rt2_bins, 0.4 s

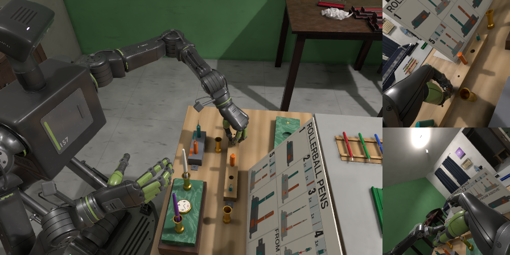R 427 -76 289, -1 100 0, 97 1 24, 96, tips 15 -12 123, 21 106 124, 4 106 125, -13 107 122, -28 104 102. L 531 285 49, 0 0 -100, -97 25 0, 1, tips 16 -38 124, 24 -52 125, 6 -55 126, -10 -40 59, -21 -41 54. Camera 726 -404 801, -34 64 -69, 91 42 -5

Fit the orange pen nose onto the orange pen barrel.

0 128 128 128 128 128 128 0 128 128 128 128 128 128 128 128 128 128 128 128 128 128 128 112 121 167 129 128 115 255 128 128 128 128 128 128 128 129 128 128 127 127 128 127 126
